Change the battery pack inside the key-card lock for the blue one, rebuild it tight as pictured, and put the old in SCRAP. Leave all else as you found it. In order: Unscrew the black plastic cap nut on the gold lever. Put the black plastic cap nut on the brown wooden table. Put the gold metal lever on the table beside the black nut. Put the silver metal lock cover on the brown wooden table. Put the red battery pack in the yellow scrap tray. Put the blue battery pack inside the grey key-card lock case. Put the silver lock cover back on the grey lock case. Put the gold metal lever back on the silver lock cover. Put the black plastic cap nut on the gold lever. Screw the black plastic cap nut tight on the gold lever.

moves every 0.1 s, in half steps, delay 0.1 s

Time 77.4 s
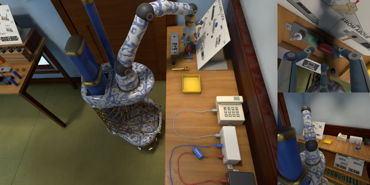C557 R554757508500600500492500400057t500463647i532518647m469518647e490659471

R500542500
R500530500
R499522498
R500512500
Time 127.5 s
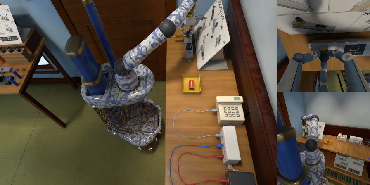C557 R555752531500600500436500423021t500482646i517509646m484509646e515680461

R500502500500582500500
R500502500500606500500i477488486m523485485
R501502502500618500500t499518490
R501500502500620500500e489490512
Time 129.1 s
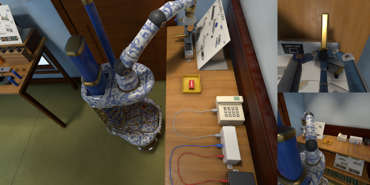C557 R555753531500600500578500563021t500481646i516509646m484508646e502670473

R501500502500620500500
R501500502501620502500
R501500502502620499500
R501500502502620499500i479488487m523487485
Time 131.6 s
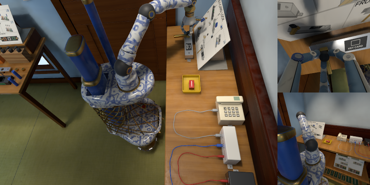C557 R555753531500600500434500425027t500479645i519511646m481510646e490670487

R500500500500394500500
R500498500500382500500i501501500m499501500
R500498500500380500500t500499501m499501501
R500498500500380500500t500498501i500500501
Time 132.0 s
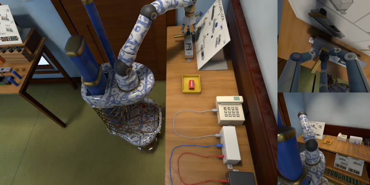C557 R555753532500600500521500402032t500477646i521512646m479512646e493670484

R500498500500380500500i501500501
R500498500500378500500
R500500500500378500500t500499500
R499500498500380500500
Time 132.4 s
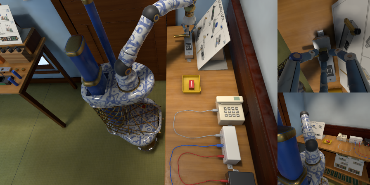C557 R555753532500600500589500455034t500475647i522512647m478513647e496669480

R499500498500380500500
R502498499500380500500
R500500500500380500500
R500500500498380501500
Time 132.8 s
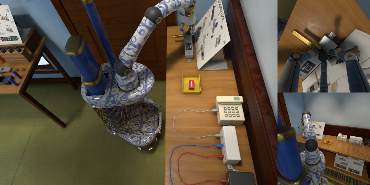C557 R555752531500600500596500530034t500475647i522512647m478513647e499669476

R500498500498380501500
R500498500500380500500
R499500498500380500500
R500500500500380500500
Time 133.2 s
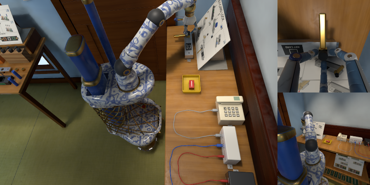C557 R555752531500600500527500596034t500475647i522512647m478513647e502670472

R500500500500380500500
R500498500500380500500
R500498500500380500500
R500500500500378500500
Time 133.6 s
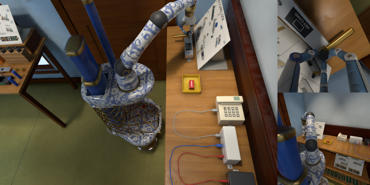C557 R555752532500600500443500582034t500475647i522512647m478513647e506672469

R500500500499378498500
R499498498499380498500
R500500500500380500500
R500500500500380500500
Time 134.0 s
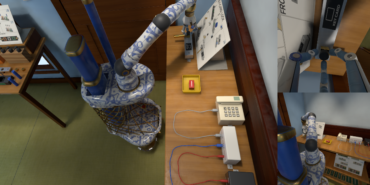C557 R555752531500600500402500518034t500475647i522512647m478513647e509675466

R500498500500380500500
R500498500500380500500
R500500500500384500500
R500500500502408499500
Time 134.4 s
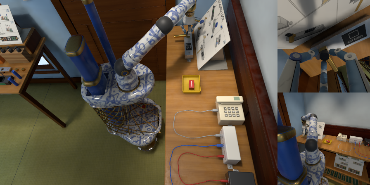C557 R555752532499600500423499436034t500475647i522512647m478513647e513678464

R497500499500432500500e519522482
R499500498500460500500e524528482
R502500499
hold
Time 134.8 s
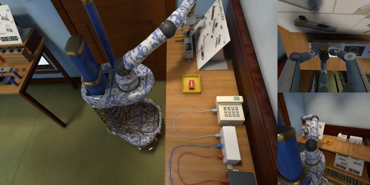C557 R555752531499600500448500415034t500475647i522512647m478513647e516682461

hold
R502500499t500501500i499500500m501499500
Rt500505500i495498500m504497500
R501500497499500498500
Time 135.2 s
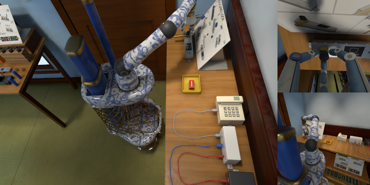C557 R555752531500600500447500415030t500477647i520512647m480511647e516682461

Rt500505500i495497500m505497500
Rt500505500i495497500m501500500
R500500500500504500500t500501500i498498500
R500500500500524500500t500507497i491495495m511494495
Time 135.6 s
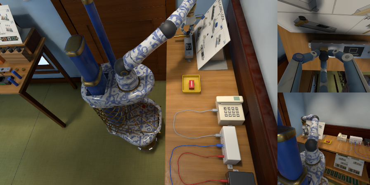C557 R555752531500600500447500415025t500480647i517510648m481511647e516681461

R500500500500550500500t500512493i484491490m519489490
R500500500502580499500t500514493i482491489m519488489
R498498501502604499500i481491490m520488489e492488506
R498498501501616502500t500514493i479491488m521486487
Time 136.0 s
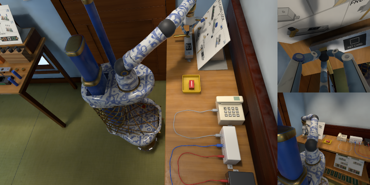C557 R555752531501600500411501455022t500482646i517508646m483511647e514679461

R500498500501618502500t500516492i476490486m523485486
R498498501500618500500t500517492i475490485m524484485
R499498503500618500500
R499498503500620500500t500517491m523485485
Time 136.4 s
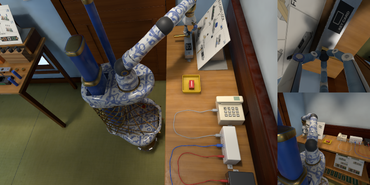C557 R555752531500600500413500549021t500482646i517508646m483510646e511676464

R499498503500620500500
R501498502502618499500i474491485
R501498502502618499500
R501498502500618500500
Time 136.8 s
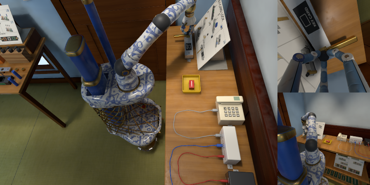C557 R555752531500600500481500598021t500482646i517507646m483510646e507673467

R502498503501618502500i473492485m522484485
R502498503503618501500
R501498502502618499500
R501498502500618500500e487494513
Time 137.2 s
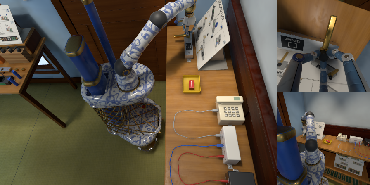C557 R555752531500600500554500584021t500482646i516508646m482509646e504671471

R503498501500620500500i474493485
R503498501500620500500
R503498501500618500500
R502498499502618499500m525487485
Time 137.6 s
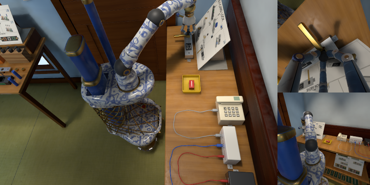C557 R555753532500600500600500502021t500482646i515509646m481508646e501670474

R502498499502618499500
R501498497500618500500
R501498497500618500500
R501498497500618500500
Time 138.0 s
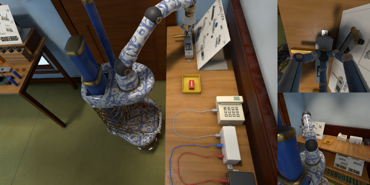C557 R555753532500600500567500425021t500482646i515509646m481508646e497669478

R499496498500618500500
R499498498500618500500i476491486m526488485
R497498499500620500500
R497498499500620500500
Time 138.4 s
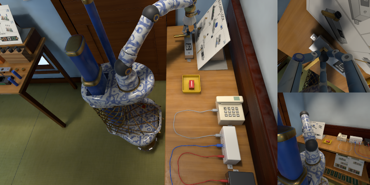C557 R556753531500600500485500401021t500483645i515509646m482509647e494669482

R497498499500614500500
R497498499500594500500
R496498501500568500500
R496498501500536500500
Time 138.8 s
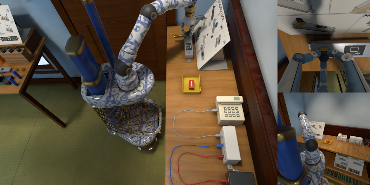C557 R556753531500600500431500428021t500482645i515509646m482509647e491669485

R496498501500512500500
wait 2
Rt500508497i486496494m514493494
Rt500501500i499500500m501500500
R497498502t500499500i501500500m499500500
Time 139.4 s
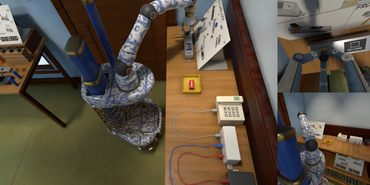C557 R555752531500600500429500429023t500481646i516509647m481509647e491669485

R497498502500494500500t500499500i501501500m499501500
R497500502500474500500t500498499i501501499m498501499
R498500501500450500500t500498499i501501499
R500500500498420501500t500497499i501502499m497502500e515500483
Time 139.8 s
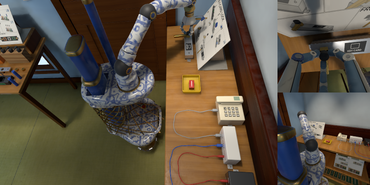C557 R555752531500600500449500414029t500479645i520511646m479511646e492669485

R502498499498398501500t500498500
R500500500500386500500
R500500500500384500500i502501500
R499498498500384500500t500499501
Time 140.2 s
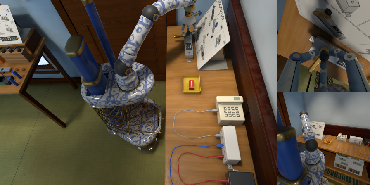C557 R555752531500600500529500404032t500477646i521512646m478512647e495669481

R501500497500384500500t500498501m500501500
R502500499500384500500
R500500500500384500500
R500498500500384500500t500499500
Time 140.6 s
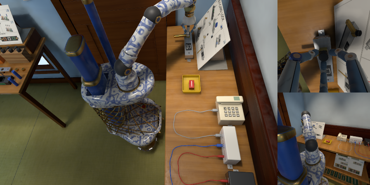C557 R555752531500600500591500459034t500475646i522513646m478513647e498669477

R499498498500384500500
R502500499498384501500
R500500500498384501500
R500500500500384500500
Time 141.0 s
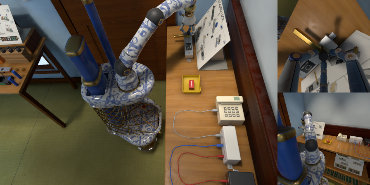C557 R555752531500600500591500542035t500475646i522513646m478513647e501670474

R500500500500384500500
R502500499500384500500
R500500500500384500500e520510480
R499498498499384498500
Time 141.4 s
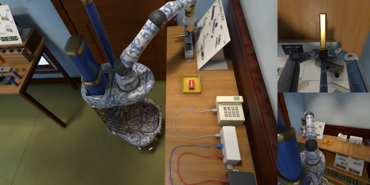C557 R555752531500600500528500596035t500475646i522513646m478513647e505671470

R500498500499386498500
R500500500500384500500
R502500499498384501500
R500498500500384500500
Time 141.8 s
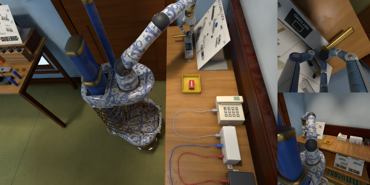C557 R555752531500600500455500590035t500475646i522513646m478513647e508674467

R500500500500384500500
R499500498499384498500
R500500500499384498500
R500500500500384500500e519518485
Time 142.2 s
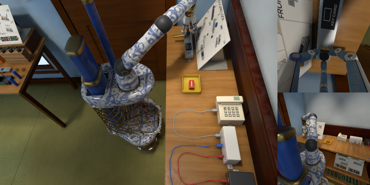C557 R555752531500600500401500515035t500475646i522513646m478513647e511676464

R502498499500384500500
R502500499500384500500
R498500501499388498500
R500500500500408500500
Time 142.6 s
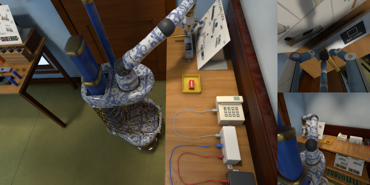C557 R555752531500600500422500438035t500475646i522513646m478513647e515680461

R499498498500434500500
R499500498500464500500
hold
R500500500
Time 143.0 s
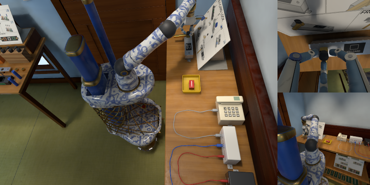C557 R555752531500600500438500421035t500475646i522513646m478513647e516681461

hold
Rt500502500i499499500m503499500
Rt500505500i497498500m505497500
R498502501
Rt500505500i497498500m505497500
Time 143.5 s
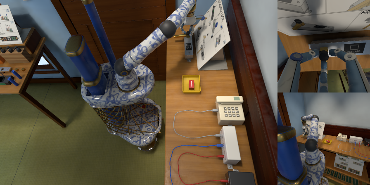C557 R555752531500600500438500422028t500479646i520512646m481511647e516681461

Rt500505500i496498500m501500499
Rt500505500
R499500498500504500500t500503498i496498498m506496497
R499500498500524500500t500510495i488493494m515490493
R499500498500548500500t500513493i484490491m519488490
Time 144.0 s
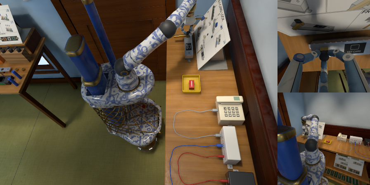C557 R555752531500600500435500424024t500481647i518510646m482510646e515680461

R500498500500578500500i484492492m518490491e493494504
R500498500500602500500t500514493i483492491m518489491
R500498500500614500500t500516492i481491489m519488489
R500498500500616500500t500518491i478489487m521486487
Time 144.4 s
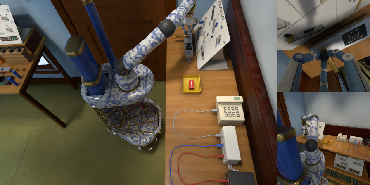C557 R555753531500600500401500485022t500482646i517509646m484510646e513678462

R500496500500614500500m522486486
R500496500500614500500t500518490i478489487
R500496500500616500500
R500496500502616499500
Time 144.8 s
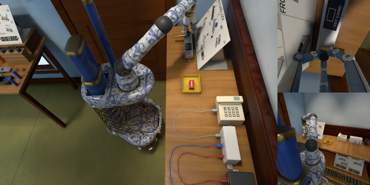C557 R555753531500600500417500556021t500482646i517509646m484509646e510675465

R500496500500616500500
R500496500500616500500
R498496501500616500500e488490511
R498496501500614500500
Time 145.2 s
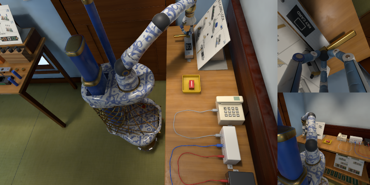C557 R555753531500600500498500600021t500481646i517509646m484509646e507672468

R500496500500614500500
R498496501500616500500
R500496500502616499500
R500496500502616499500
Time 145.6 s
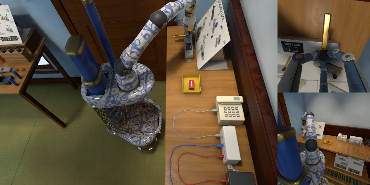C557 R555753531500600500566500575021t500481646i517509646m484508646e503670471

R498496501500616500500
R499496503501614502500
R501496502502614499500
R501496502502616499500
